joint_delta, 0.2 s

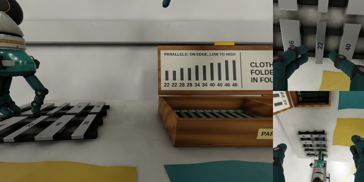R joints 111 57 -42 99 107 -103 -106, 453 -78 337, 14 32 -94, -99 0 -15, 126, tips 0 -75 146, 12 74 147, -12 74 147. L joints 94 81 -74 105 -84 83 -39, 482 300 75, 1 0 -100, 8 -100 0, 42, tips 0 30 145, 12 -29 146, -12 -29 147. Torso joints 441. Base. Head 0 12. Camera 197 0 183, 98 0 -21, 0 -100 0

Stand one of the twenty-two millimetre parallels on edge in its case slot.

R500438452452463493497500i500500500m500500500 L500500500500500500500501t500500499i500500500m500500500 B500500500 E501500
